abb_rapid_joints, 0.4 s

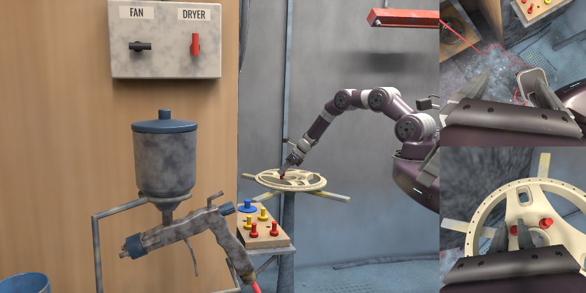R joints 52 54 28 61 75 22 77, 483 -585 30, 58 -17 -79, -29 -96 0, 23. L joints 55 -18 1 145 33 51 78, 245 316 272, 39 -20 -90, -44 -90 0, 94. Torso joints 701. Base. Camera 632 1087 473, 10 -98 -19, -100 -10 0
T_ROB_R: MoveAbsJ [52.2,53.9,28.0,61.1,75.4,22.1,76.6], vmax, fine, tool0;
T_ROB_R: g_MoveTo 22.5;
T_ROB_L: MoveAbsJ [55.0,-17.7,1.0,145.0,32.6,51.4,77.8], vmax, fine, tool0;
T_ROB_L: g_MoveTo 94.0;
Set_torso [700.9];
Set_base [0.0,0.0,0.0];

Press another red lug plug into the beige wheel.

T_ROB_R: MoveAbsJ [49.1,40.0,31.1,72.0,74.5,23.9,76.0], vmax, fine, tool0;
T_ROB_R: g_MoveTo 40.5;
T_ROB_L: MoveAbsJ [55.1,-17.7,1.0,145.0,32.6,51.4,77.7], vmax, fine, tool0;
Set_base [0.1,0.2,0.0];
